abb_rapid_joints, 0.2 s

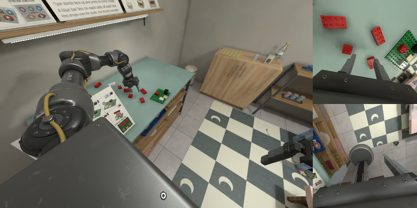R joints 126 31 -87 138 -79 37 -158, 349 -154 352, 0 0 -100, 0 -100 0, 110. L joints 89 71 -102 75 -66 6 -47, 508 625 81, 19 -9 -98, 59 -79 19, 52. Torso joints 743. Base. Head 40 47. Camera 111 75 639, 52 43 -74, 64 -77 1
T_ROB_R: MoveAbsJ [126.4,30.6,-86.5,137.7,-78.7,36.7,-157.8], vmax, fine, tool0;
T_ROB_R: g_MoveTo 110.0;
T_ROB_L: MoveAbsJ [89.1,70.6,-102.3,74.9,-65.7,6.1,-47.3], vmax, fine, tool0;
T_ROB_L: g_MoveTo 52.5;
Set_torso [742.6];
Set_base [0.0,0.0,0.0];
Set_head [40.0,46.9];

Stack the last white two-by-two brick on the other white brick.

T_ROB_R: MoveAbsJ [126.5,30.6,-86.5,137.9,-78.7,36.7,-157.7], vmax, fine, tool0;
T_ROB_L: MoveAbsJ [88.2,79.1,-100.6,79.4,-68.6,7.4,-42.3], vmax, fine, tool0;
